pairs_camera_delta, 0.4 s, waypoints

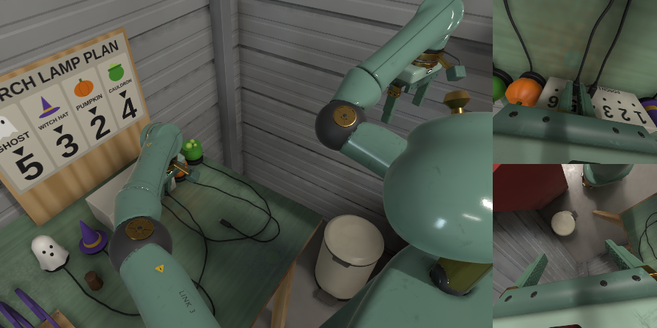R 371 -131 758, 2 72 69, -81 42 -41, 110. L -225 72 870, -18 60 78, -59 57 -57, 11. Base. Camera 1551, -2 -72 -69

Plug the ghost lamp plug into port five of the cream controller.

R: position x=+0 y=+0 z=+0 rotation rx=+0.1 ry=+0.0 rz=+0.0 | L: position x=+1 y=+1 z=-1 rotation rx=-0.3 ry=-0.1 rz=-0.2 grip=+17 | base forward=+0 left=+0 turn_left=+0.0
